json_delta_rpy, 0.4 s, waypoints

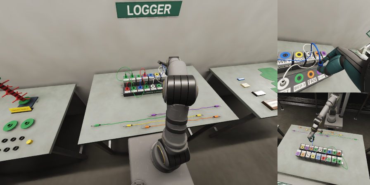R 575 -170 1071, 24 12 -96, 65 -76 6, 3, tips 13 28 104, 14 50 106, 5 38 53. Base. Camera 15 146 1545, 63 -10 -77, -16 -99 0

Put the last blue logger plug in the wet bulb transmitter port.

{"arm": {"position": {"x": 75.2, "y": 51.9, "z": 14.4}, "rotation": {"roll": 15.3, "pitch": -14.3, "yaw": -5.8}, "grip": 0.00, "thumb": {"thumb_x": 1.0, "thumb_y": 13.0, "thumb_z": -5.0}, "index": {"index_x": 1.4, "index_y": -12.3, "index_z": -4.5}, "middle": {"middle_x": 0.0, "middle_y": 0.0, "middle_z": -1.0}}, "base": {"forward": -0.1, "left": -0.1, "turn_left": 0.0}}
